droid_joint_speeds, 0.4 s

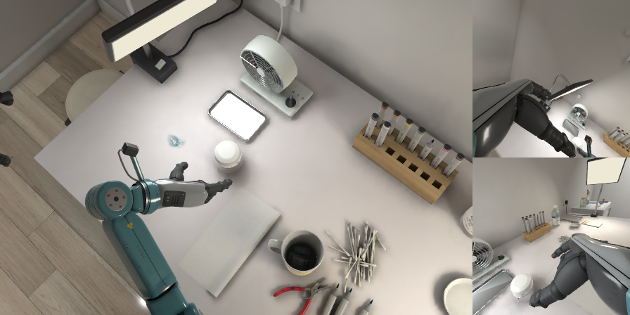R joints 38 -13 -23 91 -63 -115 126, 552 -205 891, 62 -30 -72, -44 -90 0, 59, tips 15 -3 124, 15 97 125, 6 43 74. L joints 68 32 -24 114 62 -77 85, 556 86 1156, 8 -88 -48, -99 -13 6, 96, tips 15 12 123, 21 -106 124, 4 -106 125. Torso joints 249. Camera 175 -319 1864, 39 5 -92, -5 -100 -7

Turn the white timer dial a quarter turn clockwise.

done
